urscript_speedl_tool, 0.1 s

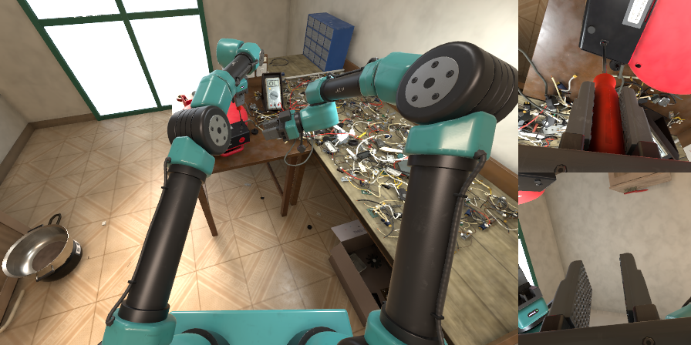R 29 458 595, -92 38 7, -8 0 -100, 29. L -87 460 799, 4 99 14, -58 -9 81, 21. Camera 739, 0 75 66, 100 0 0

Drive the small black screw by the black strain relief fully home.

speedl(in_tool([0.000, 0.000, 0.000, 0.00, 0.00, 0.00]), a=5) # right
rq_move(175) # right
speedl(in_tool([-0.011, 0.007, -0.009, 0.02, 0.10, 1.32]), a=5) # left
rq_move(255) # left
